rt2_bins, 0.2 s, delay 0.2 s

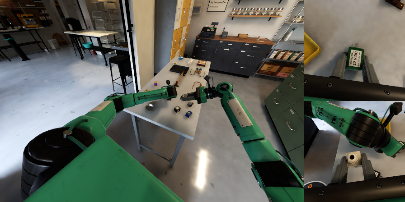R 645 173 1020, -27 85 -46, 96 28 -5, 27. L 767 345 868, 58 37 -73, 54 -84 0, 30. Camera 125 51 1430, 60 44 -66, 59 -81 0

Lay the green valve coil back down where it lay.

0 128 128 128 128 128 128 255 128 128 128 128 128 128 144
